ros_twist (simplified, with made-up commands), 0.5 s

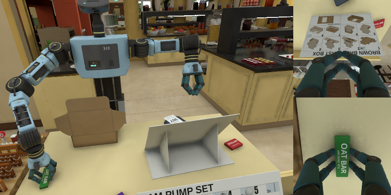R 504 -285 815, 0 0 -100, -19 98 0, 28, tips 18 -22 130, 19 23 131, -19 22 130, -19 -22 131. L 457 421 1158, 35 0 -94, -1 100 -1, 0, tips 18 7 131, 19 -6 130, -19 -6 130, -19 7 131. Base. Camera 1149 113 1491, -89 12 -44, 15 99 -3

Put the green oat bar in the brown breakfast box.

right_twist: {linear: {x: -0.004, y: -0.002, z: 0.107}, angular: {x: -0.03, y: -0.03, z: 0.14}}
right_gripper: {position: 0.013}
right_thumb: {thumb_x: 0.000, thumb_y: 0.000, thumb_z: 0.000}
right_index: {index_x: 0.000, index_y: 0.000, index_z: 0.000}
right_middle: {middle_x: 0.000, middle_y: 0.000, middle_z: 0.000}
right_ring: {ring_x: 0.000, ring_y: 0.000, ring_z: 0.000}
left_twist: {linear: {x: 0.000, y: 0.000, z: 0.000}, angular: {x: 0.00, y: 0.00, z: 0.00}}
left_gripper: {position: 0.000}
left_thumb: {thumb_x: 0.000, thumb_y: 0.000, thumb_z: 0.000}
left_index: {index_x: 0.000, index_y: 0.000, index_z: 0.000}
left_middle: {middle_x: 0.000, middle_y: 0.000, middle_z: 0.000}
left_ring: {ring_x: 0.000, ring_y: 0.000, ring_z: 0.000}
cmd_vel: {linear: {x: 0.000, y: 0.000}, angular: {z: 0.000}}
